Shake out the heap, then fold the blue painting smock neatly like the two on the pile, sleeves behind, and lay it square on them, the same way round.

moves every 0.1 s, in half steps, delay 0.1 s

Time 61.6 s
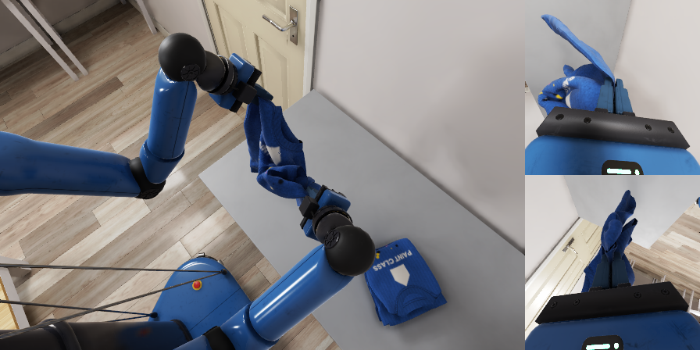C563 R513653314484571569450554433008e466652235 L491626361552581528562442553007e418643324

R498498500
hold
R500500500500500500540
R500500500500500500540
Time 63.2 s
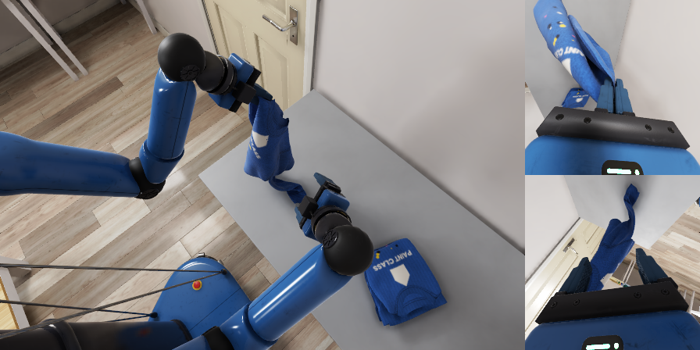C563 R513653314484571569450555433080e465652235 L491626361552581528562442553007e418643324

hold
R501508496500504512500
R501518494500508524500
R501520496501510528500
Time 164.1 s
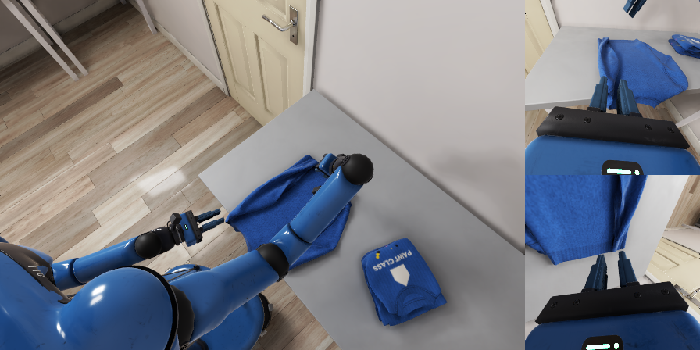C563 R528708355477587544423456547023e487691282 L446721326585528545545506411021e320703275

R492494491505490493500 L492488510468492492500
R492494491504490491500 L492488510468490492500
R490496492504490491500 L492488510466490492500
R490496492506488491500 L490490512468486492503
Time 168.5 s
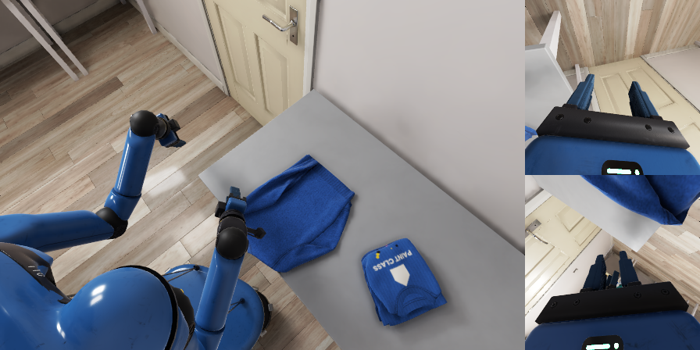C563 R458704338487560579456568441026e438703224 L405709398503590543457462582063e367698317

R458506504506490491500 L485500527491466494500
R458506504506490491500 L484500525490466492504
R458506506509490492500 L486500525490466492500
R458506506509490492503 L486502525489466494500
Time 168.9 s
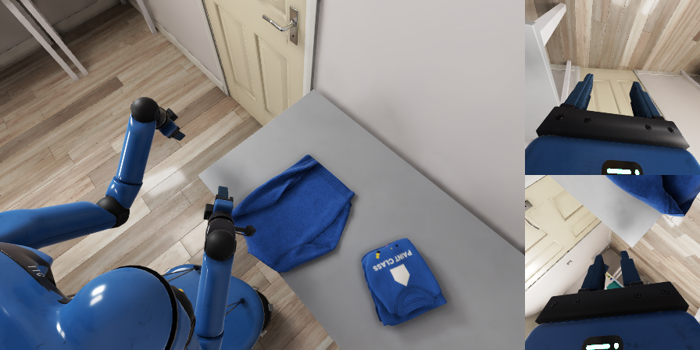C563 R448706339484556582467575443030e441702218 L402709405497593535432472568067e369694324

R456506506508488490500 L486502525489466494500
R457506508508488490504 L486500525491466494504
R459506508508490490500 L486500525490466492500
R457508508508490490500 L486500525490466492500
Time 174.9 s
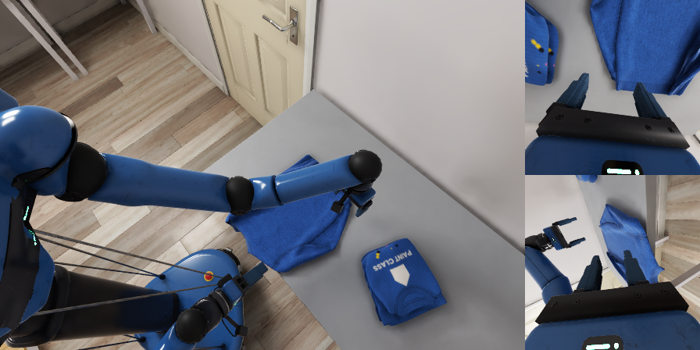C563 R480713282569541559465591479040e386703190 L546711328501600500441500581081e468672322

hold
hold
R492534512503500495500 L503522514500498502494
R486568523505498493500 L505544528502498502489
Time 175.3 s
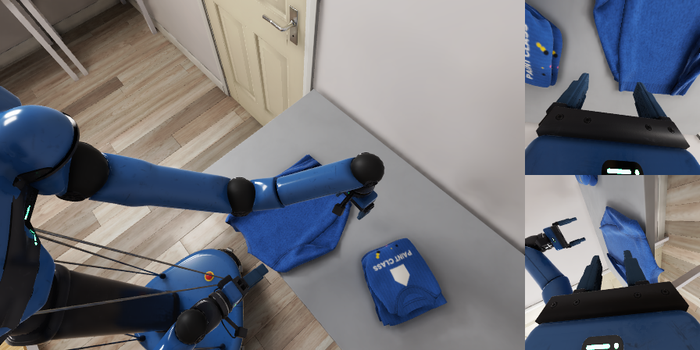C563 R480714281570540559465591480040e385703190 L547711327501600500441500581081e469672321

R487576527504498491500 L506550531502498502500
R488568525506498491500 L505546528502496502489
R489556520506498491500 L504542522502496502500
R493548516506498491500 L503538518502498502500
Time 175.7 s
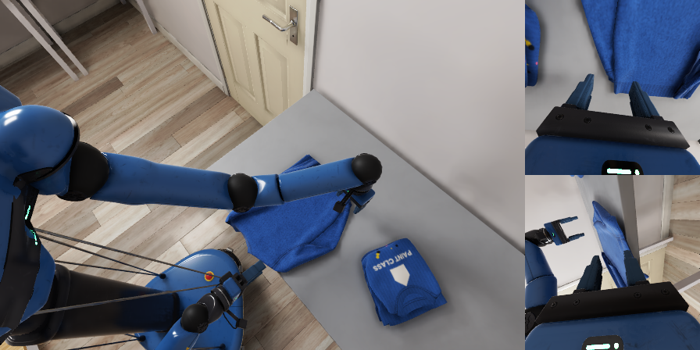C563 R477730287572533561471594483040e386703188 L548722334498600502439498579064e470671324

R496540513505498493500 L504534511504498501500
R498534511501500496500 L506532509504498501500
R501526508501502496500 L505530507505500503500
R504518509501502496500 L503526506
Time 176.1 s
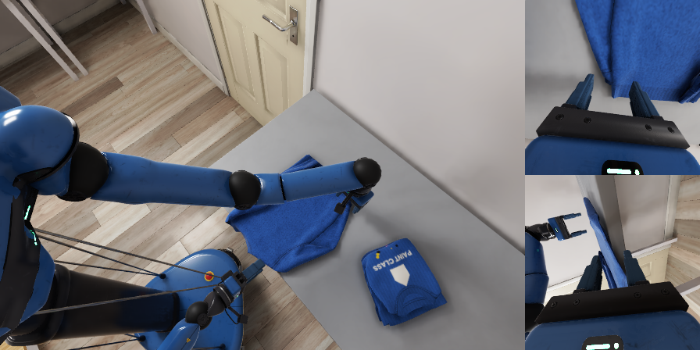C563 R477738290573527562477596485040e389704189 L549730337497600504438495578064e471668325

R506510511 L502522502
R510502508 L500518502
R512498510 L500512500
R512498512 L500510500
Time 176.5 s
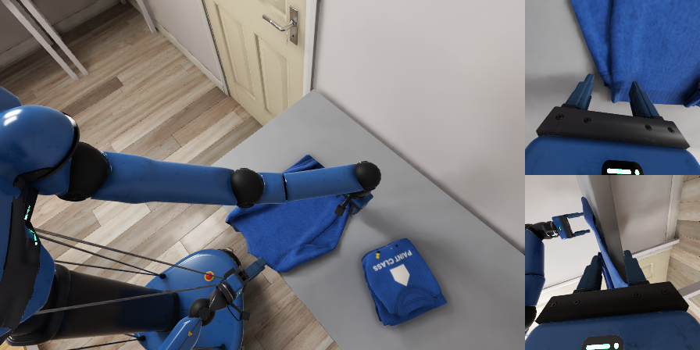C563 R479740292574526562478597486040e391705191 L549735337496600505438493579064e473666325

R507500507 L500506500
hold
R500500500
hold
hold
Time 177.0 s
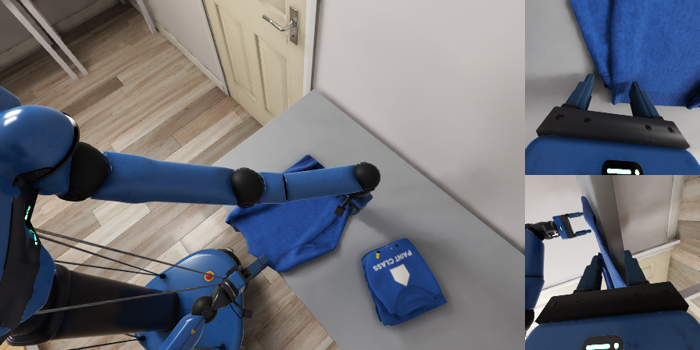C563 R480740293574526562478597486040e392705193 L549736337496600505438493579064e473665325

hold
L500500498
L502500498
hold
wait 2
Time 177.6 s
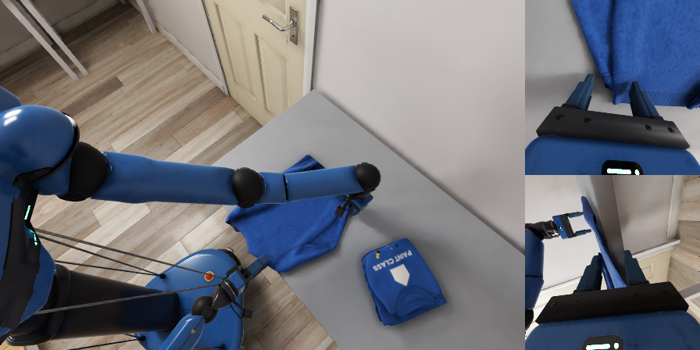C563 R480740293574526562478597486040e392705193 L550736337496600505438493579064e474665325

R505496503502500498500
R509490506502500498495
R507486505502500498500
R502482500500500498491
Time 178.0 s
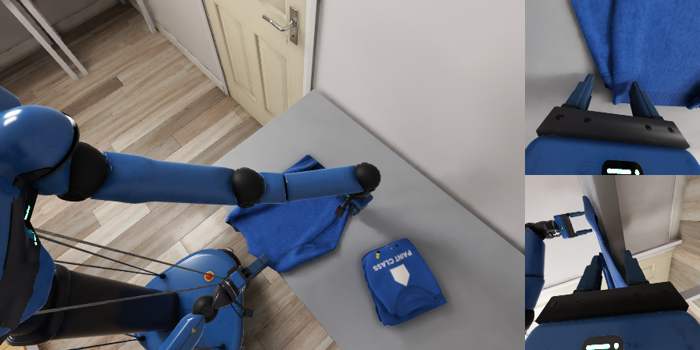C563 R481739294574525562479597487040e392706194 L550736337496600505438493579064e474665325

R500482498500500500500
R498482498500500500488
R498482500
R500484500
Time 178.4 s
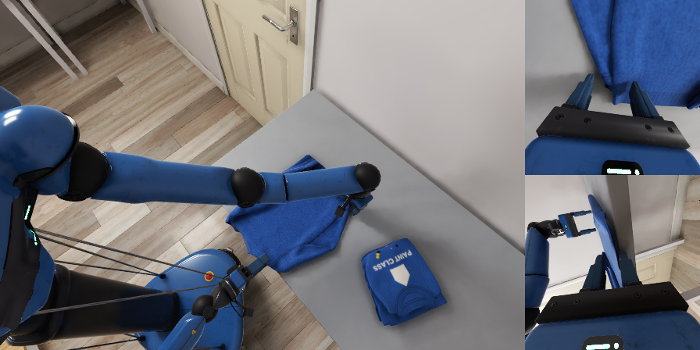C563 R481736294574524562479597487028e392705194 L550736337496600505438493579064e474665325

R504490501
R507496505
R507500507
R507500507500500500496
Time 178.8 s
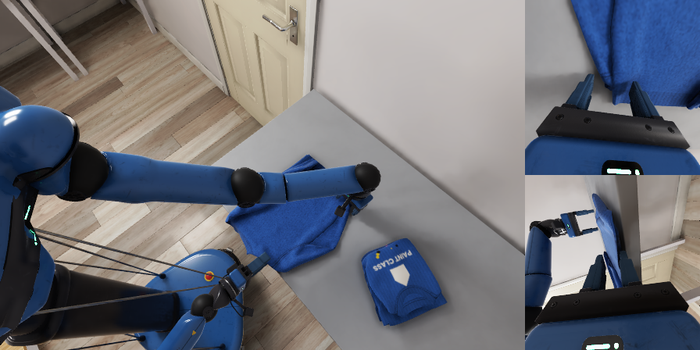C563 R482733294574524562480597487028e392705194 L550736337496600505438493579064e474665325

R507500507
R507500505
R505500503
hold
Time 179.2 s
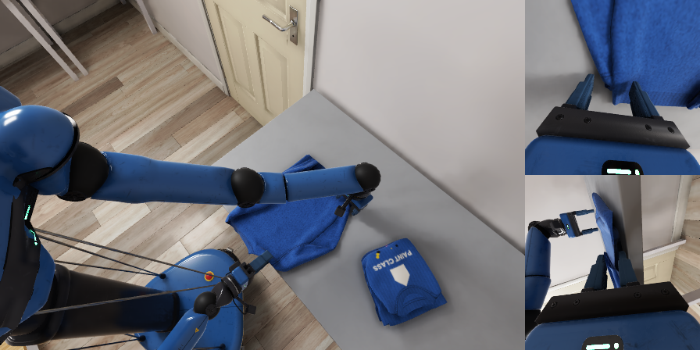C563 R484734296574524562480597487024e393706196 L550736337496600505438493579064e474665325

hold
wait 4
R500504500500500500491
R500508500500500500485
R500508500
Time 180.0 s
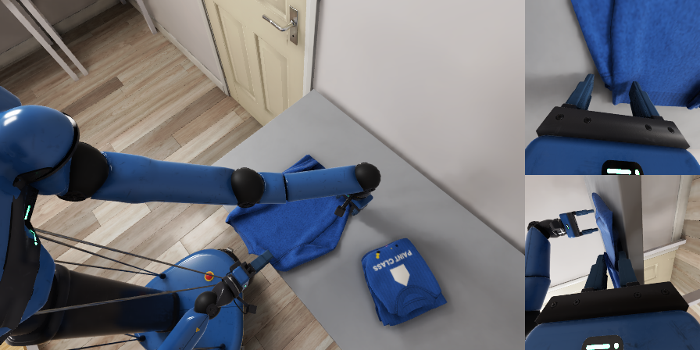C563 R484734296574524562479597487024e393706196 L550736337496600505438493579064e474665325

R498508500
R498504500500500500497
R500502500
R500500500500500500506
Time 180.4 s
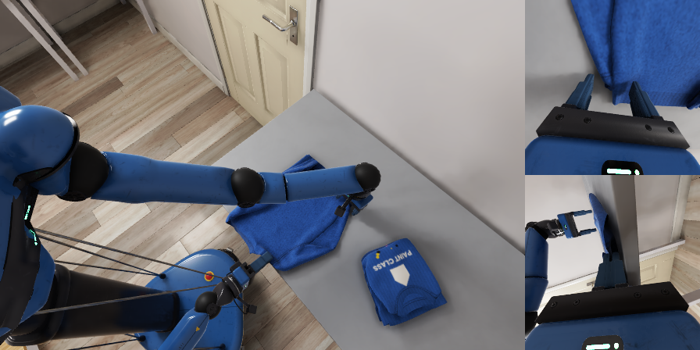C563 R484736296574524562479597487003e394706196 L550736337496600505438493579064e474665325

R500498500500500500495
hold
R500500500
hold
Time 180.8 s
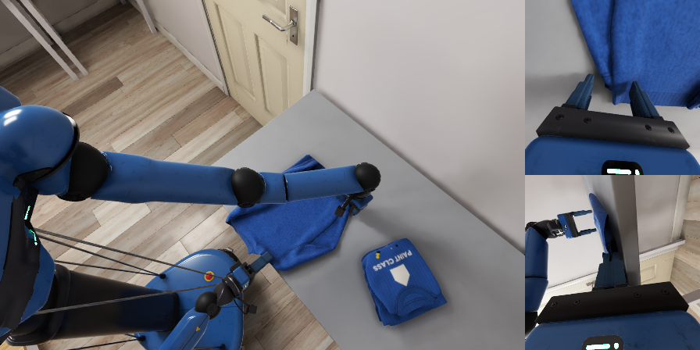C563 R484736296574524562479597487002e394706196 L550736337496600505438493579064e474665325

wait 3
L498504500
L498508500
L498510500
L500508500502500502500
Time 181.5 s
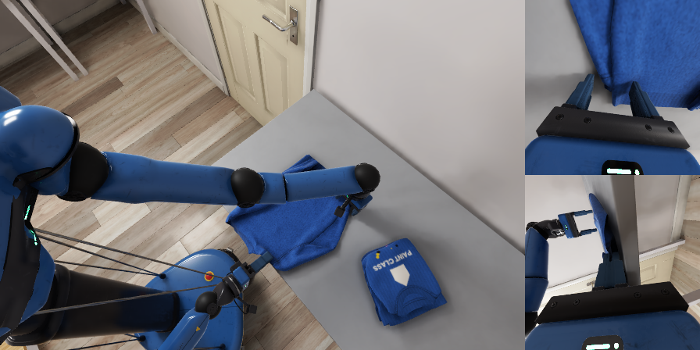C563 R484736296574524562479597487002e394706196 L549737337496600505438493579064e474665325

hold
L500502500500500500500
hold
hold
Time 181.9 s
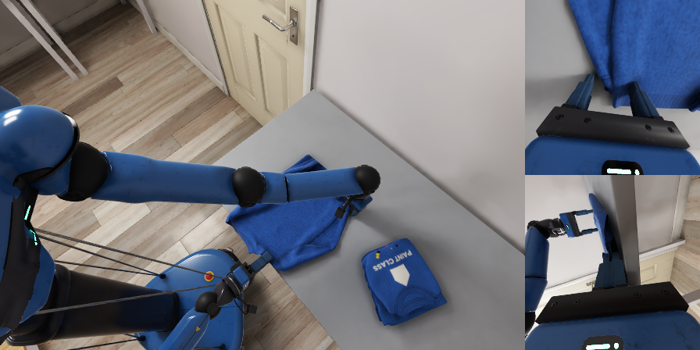C563 R484736296574524562479597487002e394706196 L550738337495600506439492578064e474664325

hold
L500502500
hold
hold
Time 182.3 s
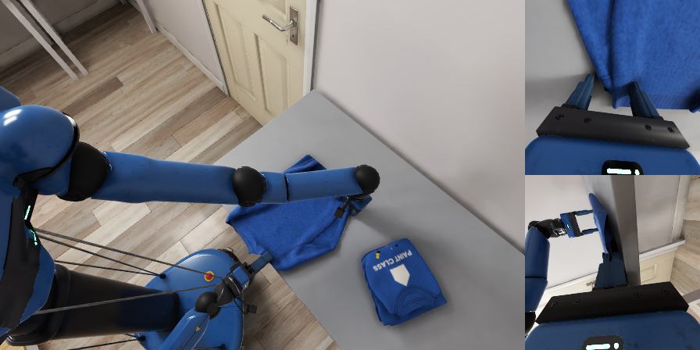C563 R484736296574524562479597487002e394706196 L549739337495600506438492578064e474664325

hold
L500502500
hold
L500502500
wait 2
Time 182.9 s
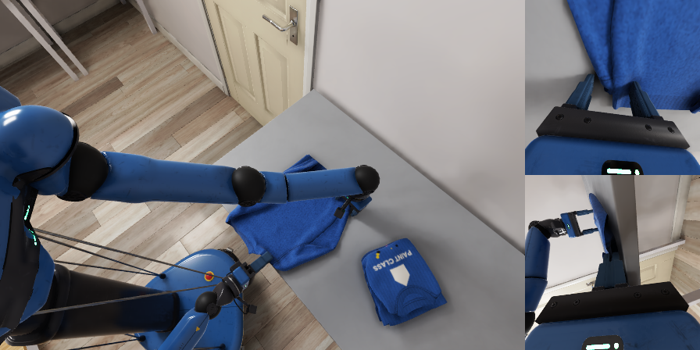C563 R484736296574524562479597487002e394706196 L549739337496600506438493578064e475663325

L500504500
hold
hold
L500508500
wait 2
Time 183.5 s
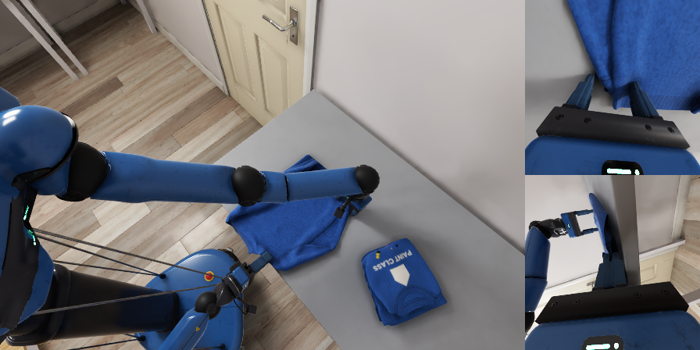C563 R484736296574524562480597487002e394706196 L549739337496600505438493579064e475663325

hold
L496508503500500502492
L495508505502500502484
L493508507
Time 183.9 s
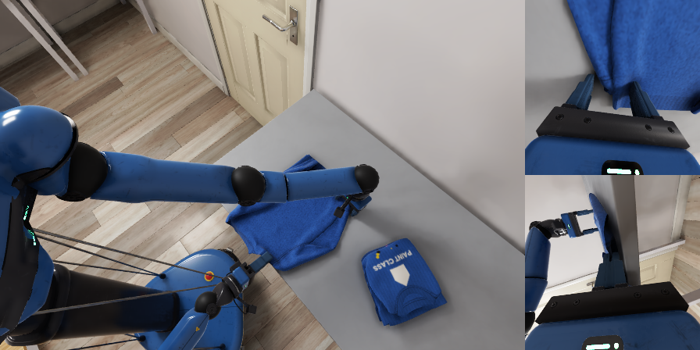C563 R484736296574524562479597487002e394706196 L549739337496600505439494579065e475663325

L492508510502500502478
L490508512
L490508510500500502490
L490508512
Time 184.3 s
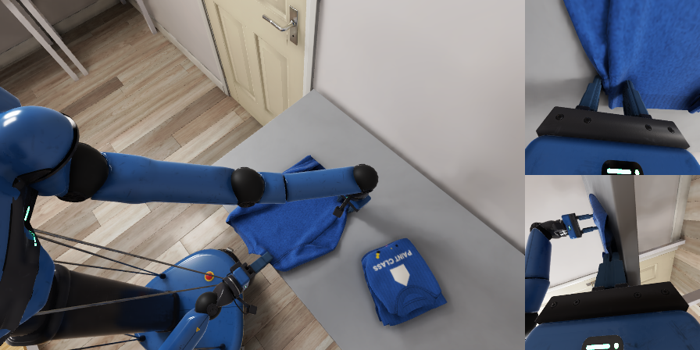C563 R484736296574524562479597487002e394706196 L549740338496600505439493579033e474665325

L492506510500500500490
L491506508500500500490
L493506505500500502490
L493506507502500502490
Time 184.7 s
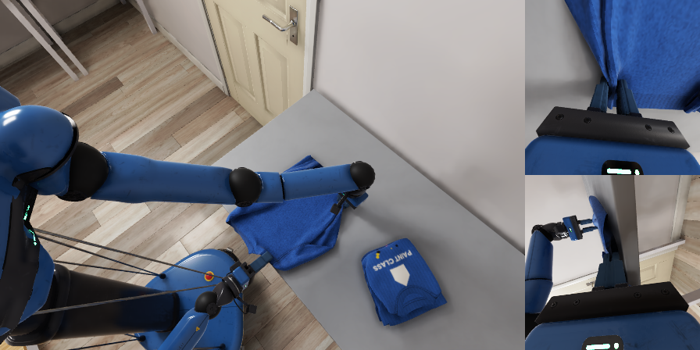C563 R484736296574524562479597487002e394706196 L547739340496600505438493579014e472667326

L493508505500500500494
L494508503500500500495
hold
hold
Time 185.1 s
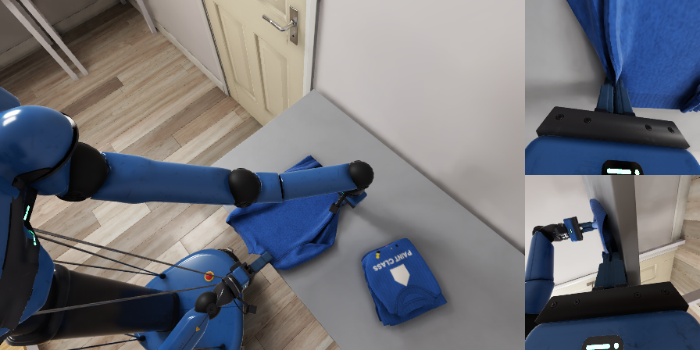C563 R484736296574524562479597487002e394706196 L547739341496600506438493578007e471669326

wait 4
R500494502490496490500 L496500503495500497500
R500488502478492480500 L495492505491500494500
R498484502474490478500 L495486505489500494500
R498484502474492478500 L495484505489500494500
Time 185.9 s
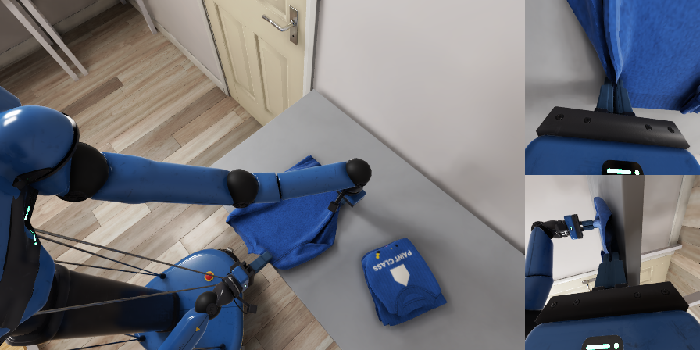C563 R484734296574524563487597478002e394706196 L546739341498600503438497579007e469672327

R498486502473492476500 L497482505490500492500
R499486504473492476500 L494482503490500492500
R497486505473490476500 L497484505488500492500
R496488503473490476500 L495486507489500494500
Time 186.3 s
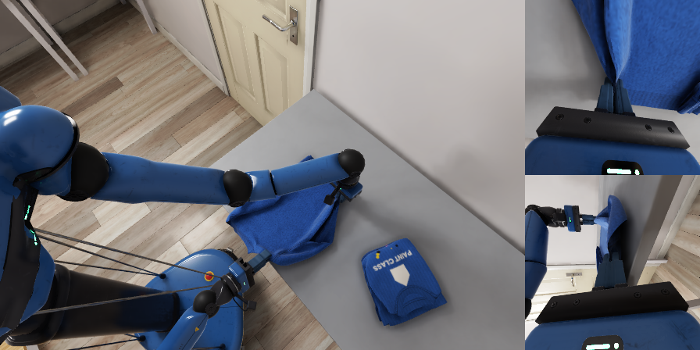C563 R484731297574524563505591459002e394706196 L545735342504600495438507578007e465676330

R498490502474492478500 L495484505490500492500
R499490504474492478500 L494484503490500492500
R497490505476492478500 L495486505491500494500
R494490503478492478500 L495484507491500494500
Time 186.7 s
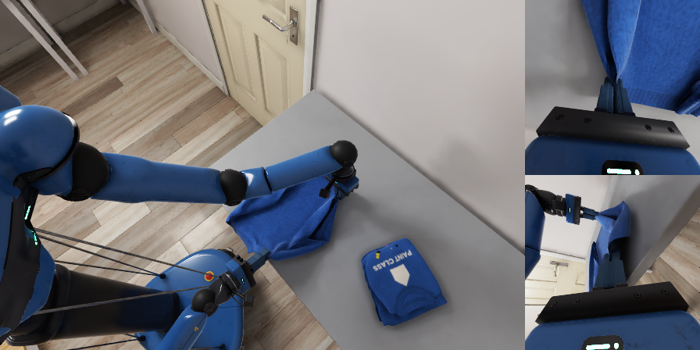C563 R483729298574524563521580444002e394706196 L544732343509599488439515578007e461679332

R497490505478492478500 L495486507491500494500
R497490505478492478500 L495486507491500494500
R495490505478494478500 L495486507493500493500
R495492505478494478500 L493486507493500493500
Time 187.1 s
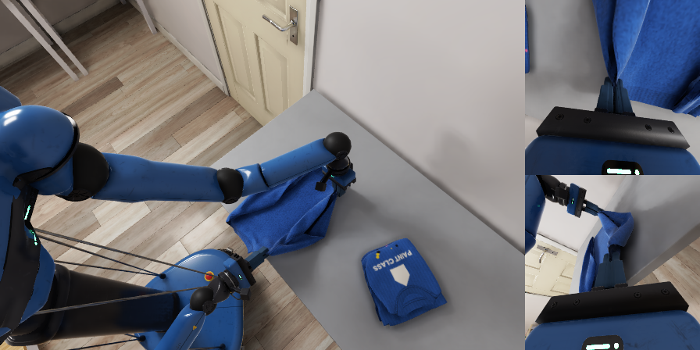C563 R482727299574523563539561432002e394706196 L543728345515597480440525576007e458681334

R495492507478492480500 L493484507491500494500
R495492507478492480500 L493484507491500494500
R495492507478492478500 L493486507493500493500
R495492505478492478500 L494488509493500493500
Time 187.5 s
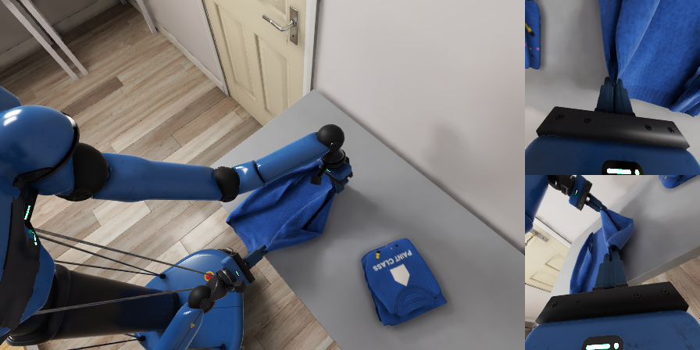C563 R481725300574522563551542425002e395706196 L542725346519595474441532574007e456683336

R495492505478492478500 L494488509491500496500
R495494505478492478500 L493488507491500496500
R495496507480492479500 L493492507493500493500
R493496507480494479500 L493494507493500493500
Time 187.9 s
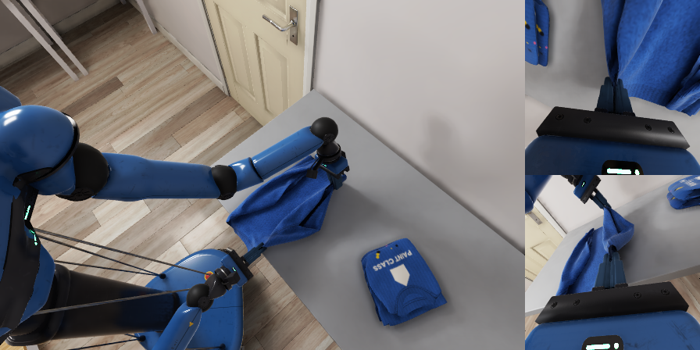C563 R480724301574520564561518423002e395706196 L541723348523592469443539572007e454684338

R493496507478494478500 L494494509491500494500
R495498507478492478500 L494494509491500494500
R495500505478492478500 L493496507491500494500
R495500505478494478500 L493498507490500492500
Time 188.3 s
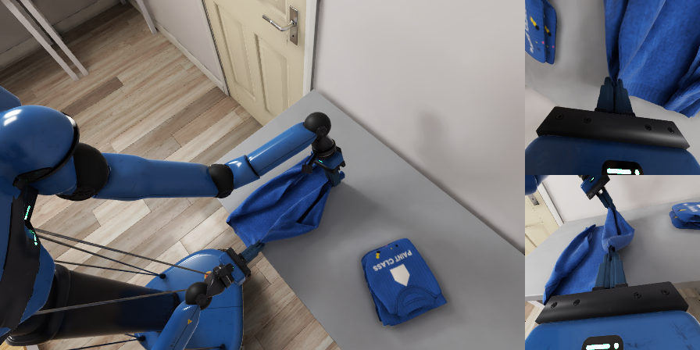C563 R479723303574519565567495426002e395706196 L539721350528589463445546569007e451686340

R495500505478494478500 L494500509490500492500
R495500505478494478500 L494500509491500494500
R495502505478494478500 L494500509491500494500
R497502505479496475500 L493502507490500492500
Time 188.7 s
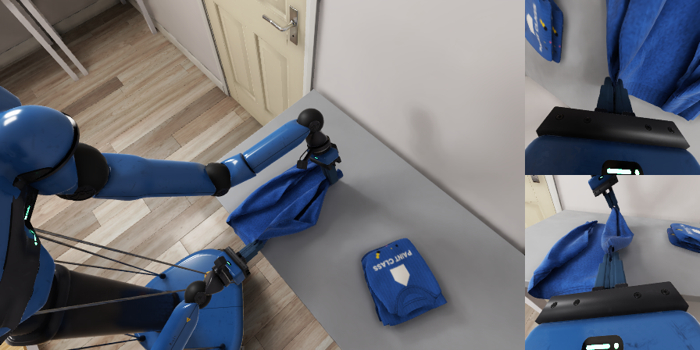C563 R478723304574517565567471432002e396706196 L538721352533584457448554566007e448687342

R497502505479496475500 L491504508492500491500
R495504507478494478500 L492504510493500493500
R495504507478494478500 L494504509491500494500
R495504505478494478500 L494506509490500492500
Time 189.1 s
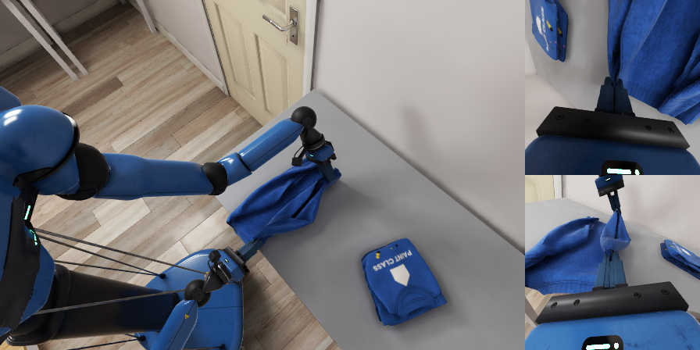C563 R477724306574515565562448441002e397706197 L536722354537579452451561562007e445688344

R495504505477494476500 L493508507490500492500
R495506505477494476500 L492508510491500494500
R495506505480494477500 L492510510491500494500
R495506505480494479500 L493510507491500494500
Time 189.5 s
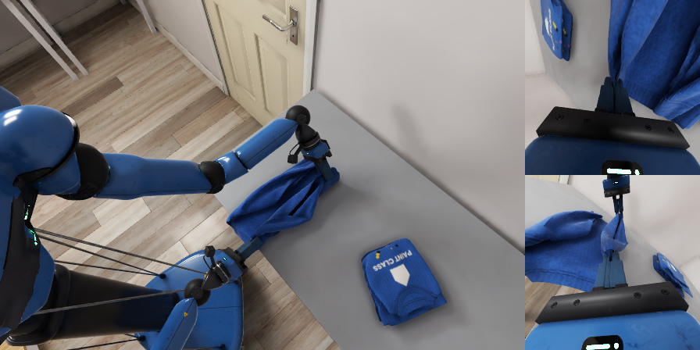C563 R476725307574513566555431453002e397706197 L535724356541574447454567558007e443689345

R497504505487496486500 L495506505495500495500
hold
hold
L500500500
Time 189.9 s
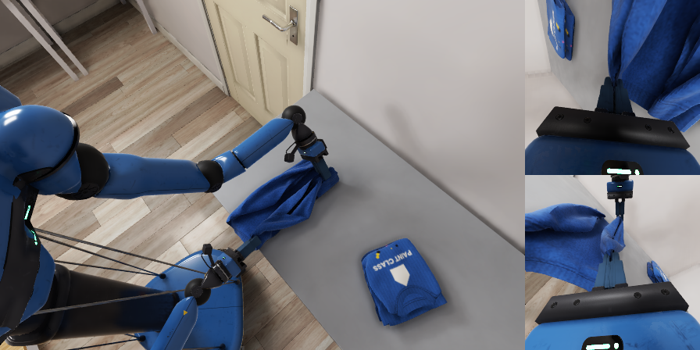C563 R475726308573512567547420463002e397706198 L534725357544570443457572555007e442690346

hold
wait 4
R501506496493500493500 L506506491498500498500
R502512491487500486500 L511514484495500497500
R504516491485502484500 L511518484
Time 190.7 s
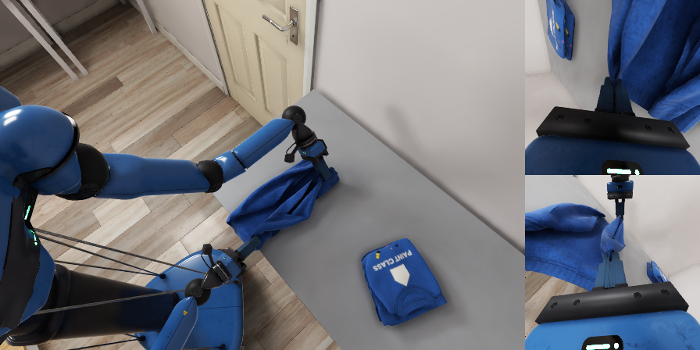C563 R476726307574512567545418465002e397706197 L534726357544569443457572554007e442690346

R505518493485502486500 L510518486497498496500
R503516495490500490500 L510518488495498497500
R503516495493498493500 L506518491495500497500
R502514498493498493500 L505518493497500496500
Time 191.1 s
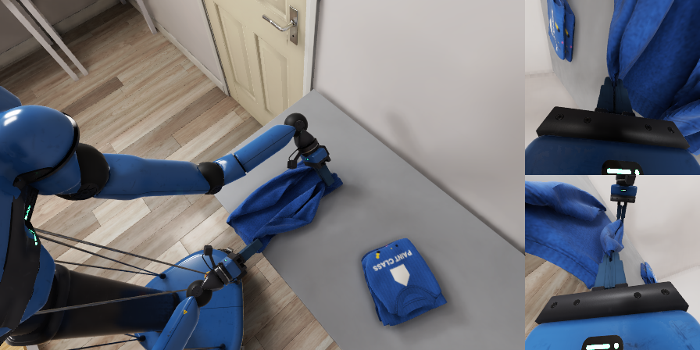C563 R476730306575511565536411473002e397706198 L536730353546566441458575552007e442690345

R502514498493500493500 L503518493497500496500
hold
L502502500
hold
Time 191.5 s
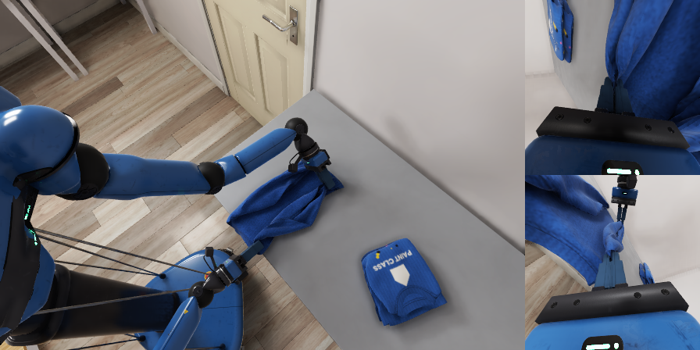C563 R477733305575510565533408477002e397707198 L537734352547564440460577550007e442690345

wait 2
L498498500500500500508
hold
L500500500
hold
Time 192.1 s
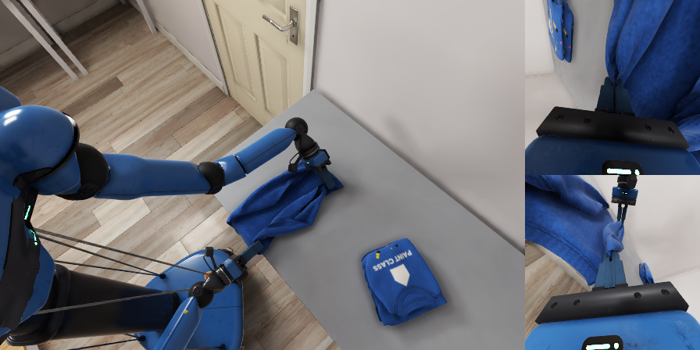C563 R477733305575511565533408477002e397707198 L537734352547564440460577550007e442690345

hold
hold
L500500500500500500508
hold
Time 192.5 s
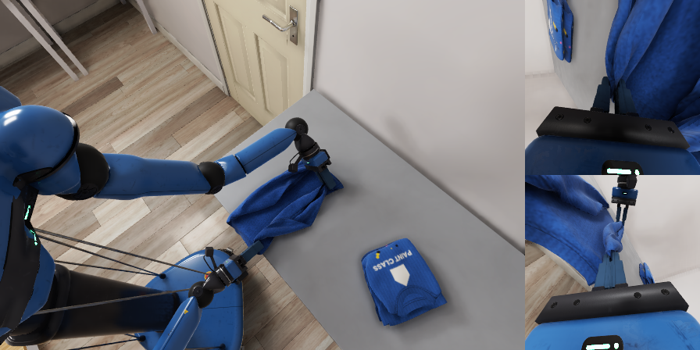C563 R477733305575511565533408477002e397707198 L538734352547564440460577550021e442690345

hold
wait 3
L493492505
L488484512
L487482517
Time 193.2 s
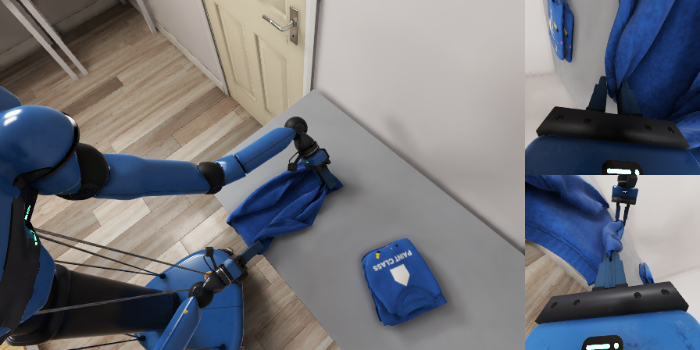C563 R477733305575511565533408477002e397707198 L537733353547564440460577550023e442690345

L487482517
L486482515
L488484514
L494490509
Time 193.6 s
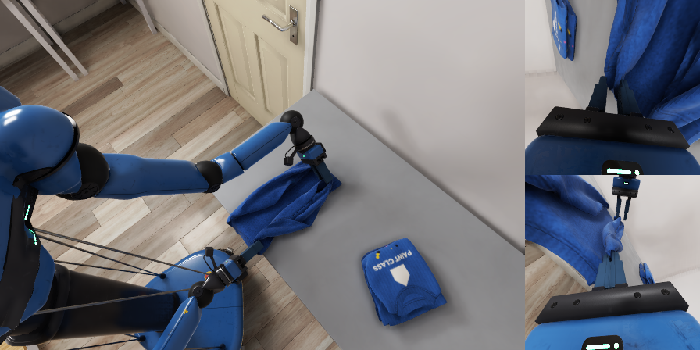C563 R477733305575511565533408477002e397707198 L534729356547564440460577550023e440690346

hold
hold
hold
hold
L493484493507500507503
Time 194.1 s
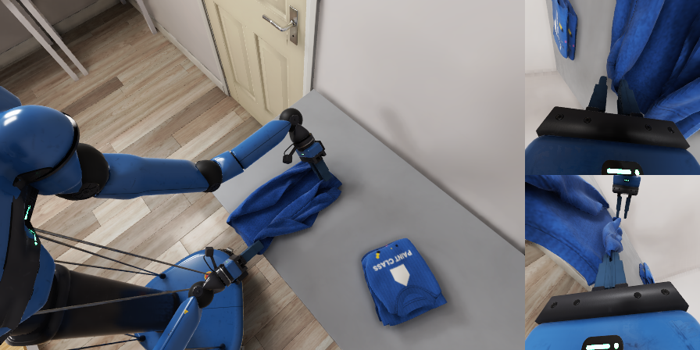C563 R477733305575511565533408477002e397707198 L533728357547564440460577550023e440690347

L485470484517500513506
L482466477519500515500
L481468475519500515507
L483472475519500517500
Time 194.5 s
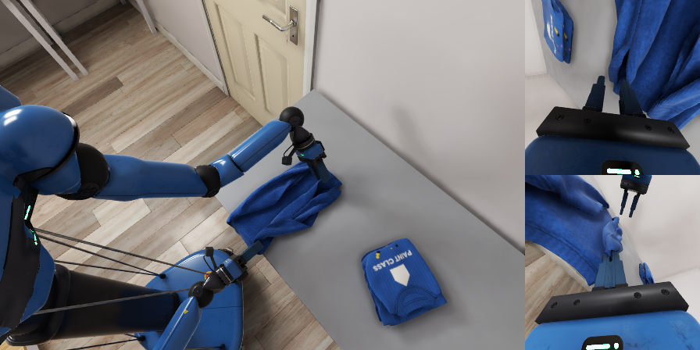C563 R477733305575511565533408477002e397707198 L530722354541575448454566559032e439692343

L483480473519502517503
L483488473519502515500
L482492471519502517500
L482496467521500516500
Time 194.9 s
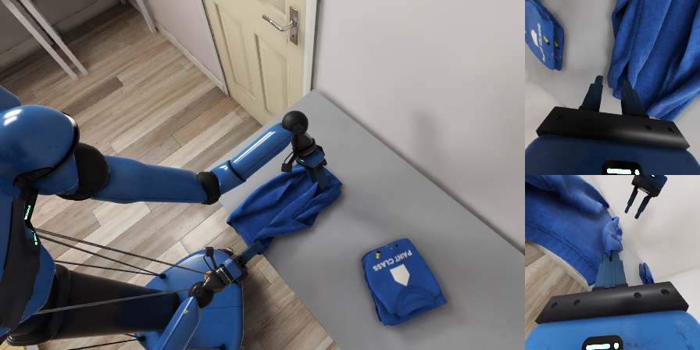C563 R477733305575511565533408477002e397707198 L526718348531586460447551568035e440693338

L481500465521500516504
L481504463522500518500
L483506460522500518503
L485506460519500517500
